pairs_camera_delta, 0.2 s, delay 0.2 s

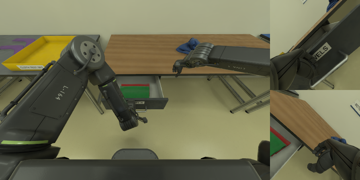R 249 -103 551, 0 62 78, 0 -78 62, 31, tips 13 18 104, 18 61 105, 4 62 105, -10 61 103, -23 63 92. L -15 119 594, 0 41 91, 0 91 -41, 7, tips 12 -29 104, 18 -49 105, 4 -49 105, -10 -50 102, -23 -51 92. Base. Head 0 52. Camera 1270, 0 -62 -79

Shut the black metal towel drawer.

R: position x=+0 y=+0 z=+0 rotation rx=+0.0 ry=+0.1 rz=+0.0 grip=+1 thumb thumb_x=+0 thumb_y=-1 thumb_z=+0 index index_x=+0 index_y=+0 index_z=+0 middle middle_x=+0 middle_y=+0 middle_z=+0 ring ring_x=+0 ring_y=+0 ring_z=+0 | L: position x=+0 y=-24 z=+19 rotation rx=+2.5 ry=-0.1 rz=+0.0 grip=-1 thumb thumb_x=+0 thumb_y=+0 thumb_z=+0 index index_x=+0 index_y=+0 index_z=+0 middle middle_x=+0 middle_y=+0 middle_z=+0 ring ring_x=+0 ring_y=+0 ring_z=+0 little little_x=+0 little_y=+1 little_z=+0 | base forward=+0 left=+0 turn_left=+0.0 | head pan=-0.1 tilt=+0.0
